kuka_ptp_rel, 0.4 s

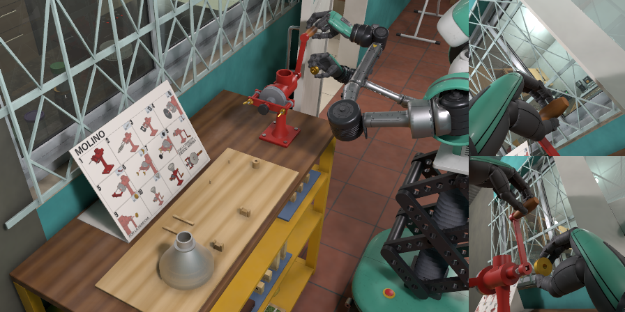R joints 18 9 -7 95 128 -43 -59, 550 -50 177, 27 96 0, 55 -15 82, 24, tips 15 26 124, 23 66 125, 6 64 125, -10 43 56, -22 42 51. L joints 79 17 -66 115 -17 -95 61, 562 -14 338, 84 14 -52, -53 3 -85, 22, tips 16 -27 124, 24 -63 125, 7 -63 125, -10 -43 56, -22 -42 51. Torso joints 239. Base. Camera 17 1468 1024, 39 -68 -62, -87 -50 0

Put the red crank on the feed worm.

R: GRIP(9.0)
L: PTP_REL {A1 -0.16, A2 0.50, A3 0.18, A4 0.43, A5 0.11, A6 0.11, A7 -0.05}
L: GRIP(7.4)
